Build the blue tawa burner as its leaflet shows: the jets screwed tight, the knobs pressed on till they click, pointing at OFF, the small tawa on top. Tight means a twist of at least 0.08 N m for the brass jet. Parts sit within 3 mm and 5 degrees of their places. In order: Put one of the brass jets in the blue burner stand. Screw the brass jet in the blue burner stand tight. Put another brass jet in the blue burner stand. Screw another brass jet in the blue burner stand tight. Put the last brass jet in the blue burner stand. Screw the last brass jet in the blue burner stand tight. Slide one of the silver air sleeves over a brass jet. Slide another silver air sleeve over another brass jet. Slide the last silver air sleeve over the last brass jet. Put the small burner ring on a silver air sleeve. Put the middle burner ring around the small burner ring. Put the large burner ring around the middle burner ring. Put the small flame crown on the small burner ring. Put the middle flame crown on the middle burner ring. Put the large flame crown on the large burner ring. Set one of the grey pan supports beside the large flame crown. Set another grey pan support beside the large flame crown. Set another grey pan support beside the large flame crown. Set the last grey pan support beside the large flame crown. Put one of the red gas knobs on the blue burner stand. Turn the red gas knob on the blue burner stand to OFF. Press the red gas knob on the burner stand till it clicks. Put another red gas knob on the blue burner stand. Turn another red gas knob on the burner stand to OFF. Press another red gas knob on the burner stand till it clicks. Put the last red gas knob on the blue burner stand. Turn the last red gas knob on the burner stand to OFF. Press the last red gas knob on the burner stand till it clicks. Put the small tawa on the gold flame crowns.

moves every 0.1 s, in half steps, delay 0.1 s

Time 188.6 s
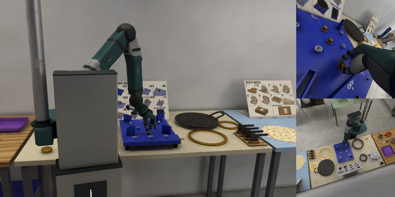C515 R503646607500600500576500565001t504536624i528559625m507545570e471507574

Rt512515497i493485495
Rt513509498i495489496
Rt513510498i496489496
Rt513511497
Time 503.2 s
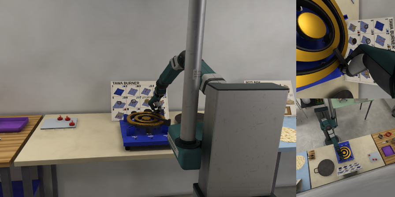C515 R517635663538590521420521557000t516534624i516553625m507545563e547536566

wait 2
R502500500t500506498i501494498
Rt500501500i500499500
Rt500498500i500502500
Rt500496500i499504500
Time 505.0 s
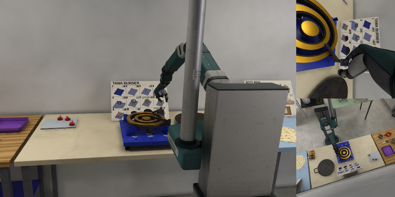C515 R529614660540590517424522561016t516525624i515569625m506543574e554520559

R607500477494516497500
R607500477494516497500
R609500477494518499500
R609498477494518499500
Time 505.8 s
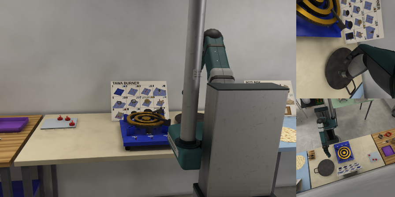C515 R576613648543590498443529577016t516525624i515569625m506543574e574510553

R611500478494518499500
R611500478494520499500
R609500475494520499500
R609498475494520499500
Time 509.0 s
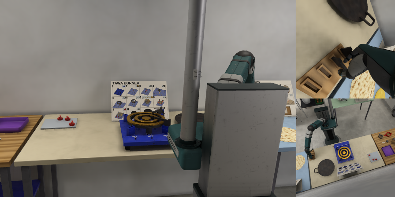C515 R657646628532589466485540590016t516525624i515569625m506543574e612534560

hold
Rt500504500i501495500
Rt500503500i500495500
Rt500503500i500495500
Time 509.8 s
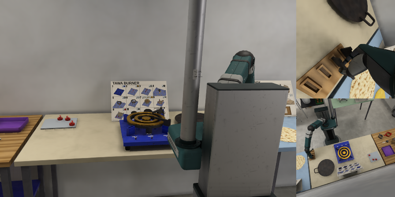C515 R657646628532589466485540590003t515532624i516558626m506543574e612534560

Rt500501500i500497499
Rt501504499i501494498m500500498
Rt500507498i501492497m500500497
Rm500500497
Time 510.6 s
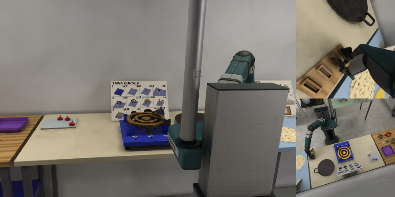C515 R657646628532589466485540590001t515534624i516555626m506543570e612534560

Rt501509497i502489496m500500497
Rt501513495i502485494m500500497
R500498500t501514495i503485494m500500497
R500490500m500500497
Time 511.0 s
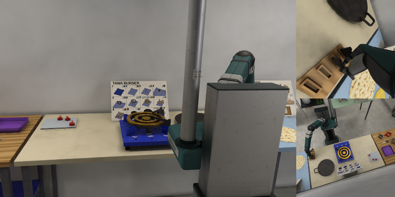C515 R657646628532589466485540590000t515534624i516555626m506544566e612534560

R500478498t501513496i503485494m500501498
R500462498
R500454498
R502468500
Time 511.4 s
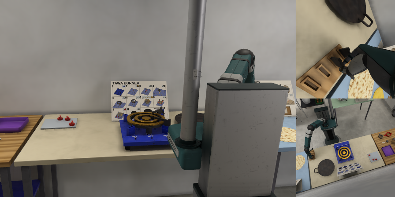C515 R656642628532589466485540590000t516535624i517555626m506544564e612532558

R502488500
hold
hold
R500470500
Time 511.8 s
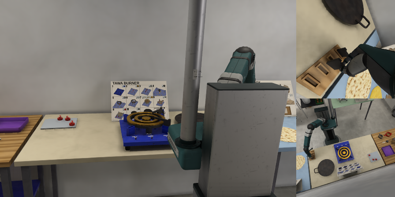C515 R657638628532589466485540590000t515535624i518554625m506545563e611530557

R500438500t502511497i501487495m500501499
R500410500
R496398498
R480396498
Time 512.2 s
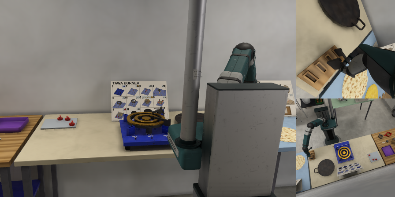C515 R657627628532589466485540590000t515535624i516554625m506545563e609524555

R458404494500498502500t502510497i502488496
R429436490502494502500
R407468488502492502500
R393488487502492502500
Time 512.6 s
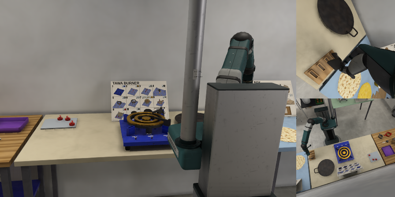C515 R645608627532589468482539590000t515535624i516554626m506546563e600509547

R389496486502492502500
R387498486502490502500
R387498486502488502500
R387500486502488502500
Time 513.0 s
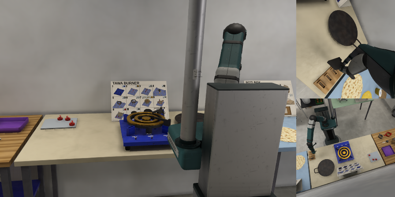C515 R625607624533590472476537590000t516535624i516554626m506546563e592503543

R385500486502488504500
R387498488502488504500
R385498488502486504500
R385498486500486504500
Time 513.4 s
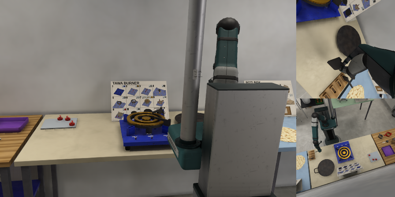C515 R599607621534591478465534587000t516535624i516554626m506546563e580498537

R385500486500486504500
R385500488502484504500
R383498487502484504500
R385498486502484504500
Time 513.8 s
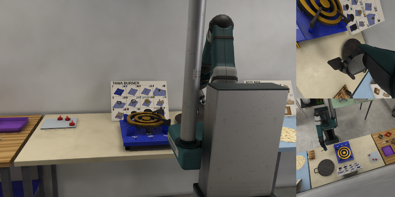C515 R575607618534592482455533583000t516535624i516554626m506546563e572496535

R385498486502484504500
R383500486502484504500
R383500486500484504500
R385500486500484504500
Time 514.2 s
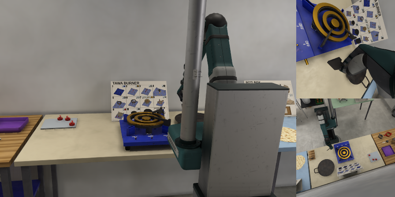C515 R551607616534593487444531577000t516535624i516554626m506546563e565495533

R383498486502484504500
R383498484502484504500
R383498484500484504500
R385498486500486504500
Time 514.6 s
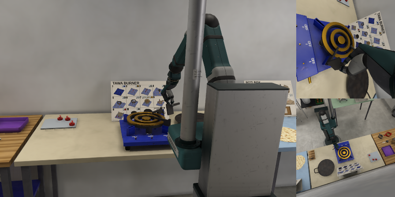C515 R527607613532594492434529570000t516535624i516554626m506546563e556497533

R385498486500488504500
R385500484499488506500
R385500484502488504500
R385500484500488504500
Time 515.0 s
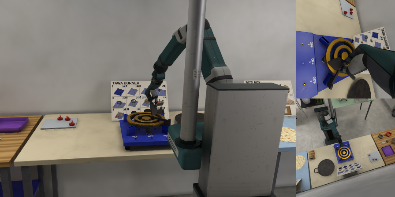C515 R504607610530595494427527563000t516535624i516554626m506546563e547500535

R387502484500490504500
R395518485500490504500
R407536488500492504500
R441552492
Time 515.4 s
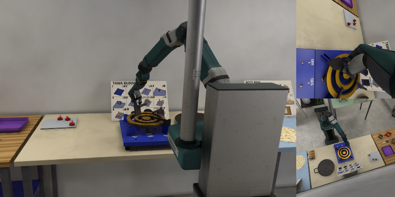C515 R483609608529596496422526557000t516535624i516554626m506546563e539505537

R476558495502498502500
R496550498502500502500
R500534498
R498516500
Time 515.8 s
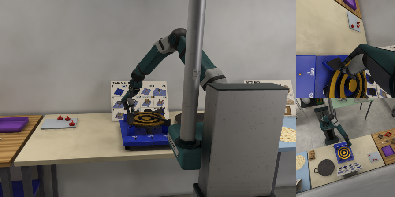C515 R476620607527596496421525556000t516535624i516554626m506546563e533512540

hold
R500498500
R502498498
hold
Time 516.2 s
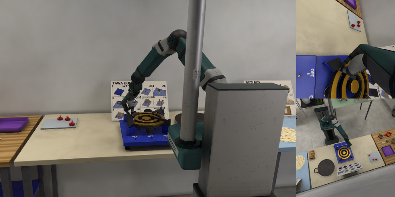C515 R475623607527596497421524556000t516535624i516554626m506546563e532513541

R500498500
R498502500500498500500
R496506500502496498500
R494508499502494498500
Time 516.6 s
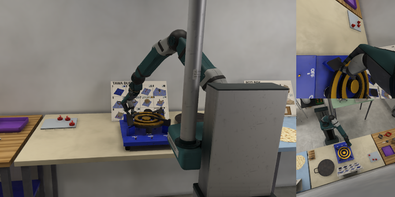C515 R475623607527596497421524556000t516535624i516554626m506546563e532513541

R496508500
R500508500500498500500
R502508502
R502506504500500500500
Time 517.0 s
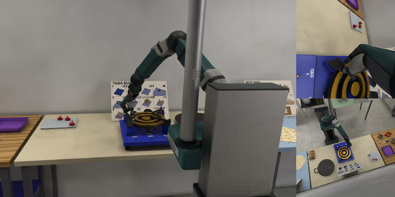C515 R475625607528596499419524553000t516535624i516554626m506546563e531514542

R499504508
R499502510
R499502510500502500500
R501502510
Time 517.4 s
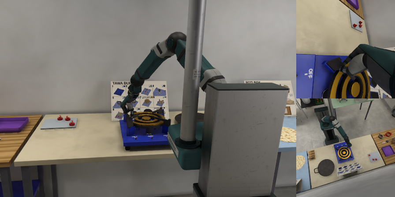C515 R474626609528596499419525554000t516535624i516554626m506546563e531516543

R503502508
R505500507t500510496
R508502505500502500500
R508504501
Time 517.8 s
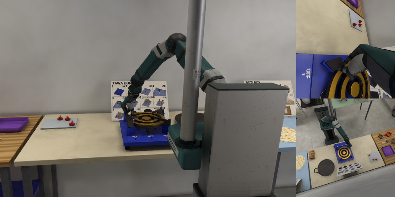C515 R475627610528596498420525554000t516535624i516554626m506546563e531516544

R508506497
R509504493
R509504493
R507504493
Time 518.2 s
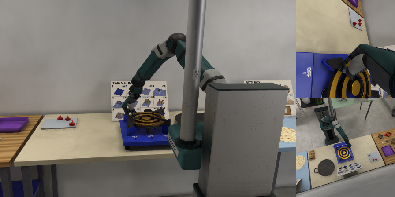C515 R476628610528596498420525555000t516535623i516554626m506546563e531516544

R505504492
R503504490
R501502490500498500500
R501502490
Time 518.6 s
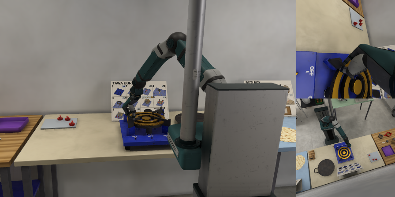C515 R477629608528596498420525555000t516535624i516554626m506546563e531515543

R501504492
R501508494
R500508498
hold
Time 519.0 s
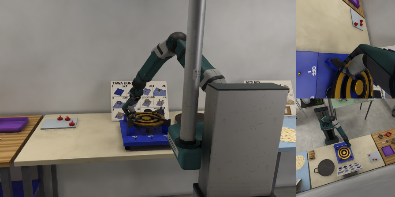C515 R477630606528596498420524554000t516534624i516554626m506546563e531515543

R500502498
hold
hold
R500498500500500500500
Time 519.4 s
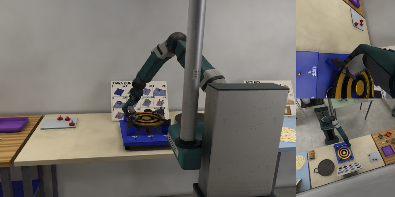C515 R477631606528596498420524554000t516534624i516554626m506546563e531516543

hold
hold
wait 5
Rt499510497
Rt499505499i501495498
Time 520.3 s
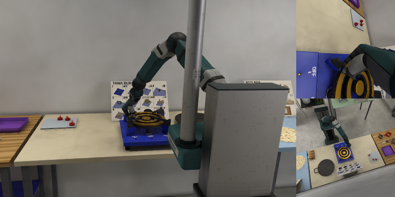C515 R477630606528596499420524554000t516534624i516554626m506546563e531515543

Rt500499500i500501500
Rt500498500i500503500
Rt500496500i499504500
Rt500489500i499515500m500499503
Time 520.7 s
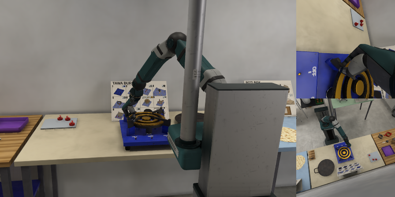C515 R477630606528596498420524554004t516531624i516556626m506546563e531515543

Ri499514500
Rt499495500i499509500m500499507
Rt500501500m500500503
Rt499502500m500498505
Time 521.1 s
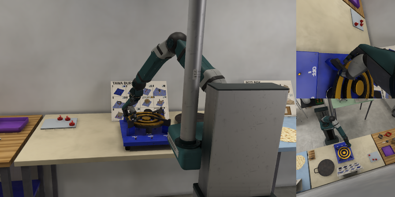C515 R477630606528596498420524554019t516523624i515569626m506544568e531515543

Rm500499504
R506476501m500499504
R516436504
R543428509500504498500m500500502
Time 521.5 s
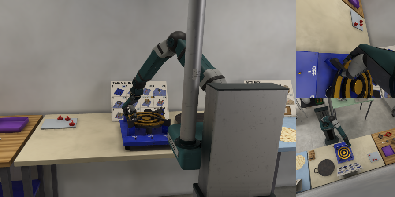C515 R478627606528596498420524554016t515525624i515569626m506543572e532514542

R579452514498510498500m500501502
R600480521498512496500
R606494523498512496500
R608498524498514496500
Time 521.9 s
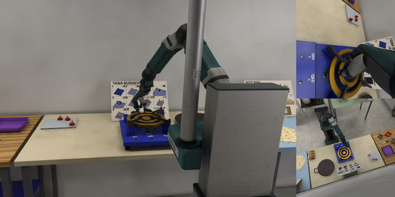C515 R497618610530595496425526560017t515525624i515569626m506543574e543505539

R610500524498514496500
R610500526498514496500
R612500526498516496500
R612500524498516496500
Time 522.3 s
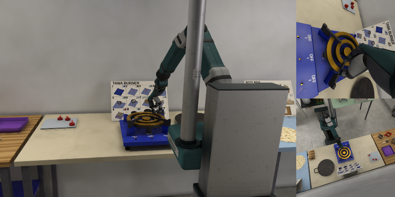C515 R517618614532595492432528567017t515525624i515569626m506543574e550503540

R612500522498516496500
R610500524498516496500
R610500526498516496500
R612500526498516496500
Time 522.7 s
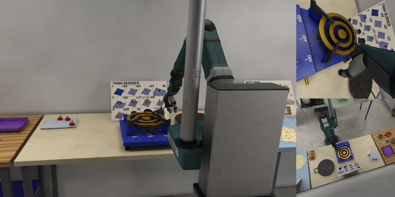C515 R543618619533594487442531576017t515525624i515569626m506543574e561501542

R614500524498516496500
R612500522498516496500
R612500522498516496500
R612500524498516498500
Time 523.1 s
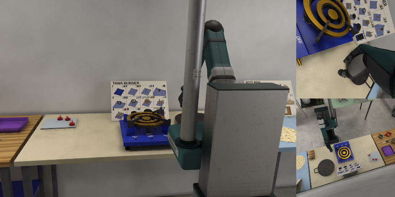C515 R563618623533593482451533581017t515525624i515569626m506543574e568502544

R612500524498516498500
R612500522498514498500
R612498522498514498500
R612500522498514498500
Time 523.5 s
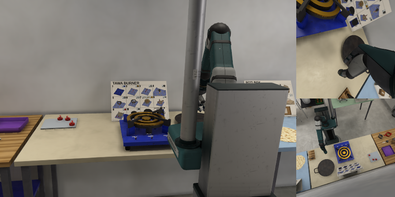C515 R589618628532592476463536586017t515525624i515569626m506543574e579505548

R612500522498514498500
R612500522498512498500
R612500522498512498500
R610500522498512498500
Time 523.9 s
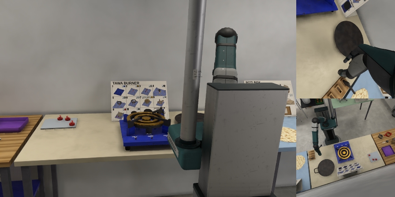C515 R609618632531591472471537588017t515525624i515569626m506543574e586509551

R611500520498512498500
R611500520498510498500
R611500520498508498500
R608504522498508498500
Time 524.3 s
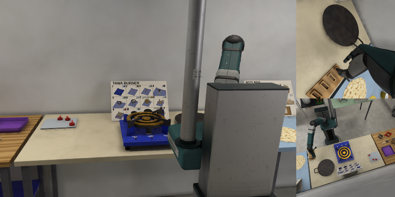C515 R636618637529590467480540590017t515525624i515569626m506543574e599520556

R606512521498508500500
R587536515498506500500
R557568510500504500500
R528576505
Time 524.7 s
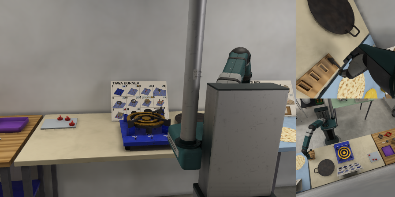C515 R653623640528589463484542590017t515525624i515569626m506543574e607531560

R510566501
R502542500
hold
R500502500500500500500
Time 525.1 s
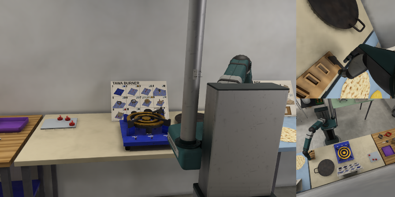C515 R655635641528589464485542590017t515525624i515569626m506543574e610540563

hold
hold
R496514500
R492534499
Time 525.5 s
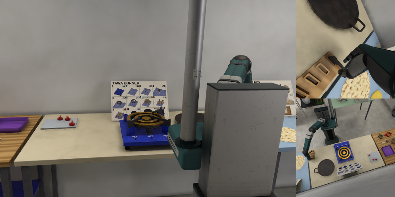C515 R655636641528589463485542590017t515525624i515569626m506543574e610541563

R494544497
R498540500
R500530500
R498522500
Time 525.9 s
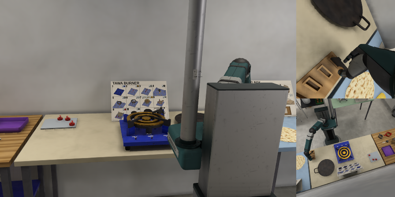C515 R654645640527589463485542590017t515525624i515569626m506543574e611545565

R498512500
R500506500
hold
hold
